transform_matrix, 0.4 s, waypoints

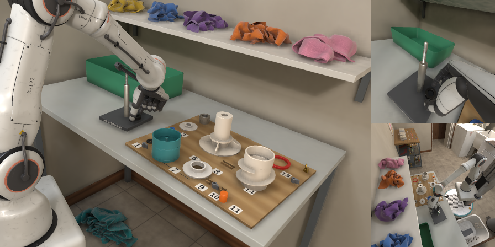R 547 340 40, -20 31 -93, 81 59 2, 28, tips 22 32 177, 22 101 178, 9 62 105, -14 57 94, -30 55 84. Base. Camera 19 -666 572, 54 71 -44, 82 -57 8
matrix: -0.550 0.811 -0.202 0.547 0.747 0.585 0.315 0.340 0.373 0.022 -0.927 0.040; gripper: 0.028; thumb: 0.022 0.032 0.177; index: 0.022 0.101 0.178; middle: 0.009 0.062 0.105; ring: -0.014 0.057 0.094; little: -0.030 0.055 0.084
base: 0.000 0.000 0.000

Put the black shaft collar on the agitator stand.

matrix: -0.552 0.810 -0.198 0.547 0.747 0.586 0.315 0.341 0.371 0.026 -0.928 0.041; gripper: 0.022; thumb: 0.022 0.038 0.177; index: 0.022 0.095 0.178; ring: -0.014 0.056 0.093; little: -0.030 0.056 0.084
base: 0.001 0.000 0.000
